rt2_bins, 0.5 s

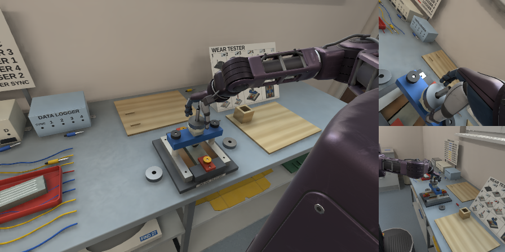R 497 -106 168, 0 0 -100, 97 23 0, 68, tips 13 -2 105, 20 79 106, 5 78 106, -8 35 49, -18 34 44. Base. Camera 82 154 514, 69 -39 -61, -44 -90 7

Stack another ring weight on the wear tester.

0 119 183 122 129 128 147 38 128 129 128 128 128 128 128 127 128 128 127 132 128 128 131 128 128 128
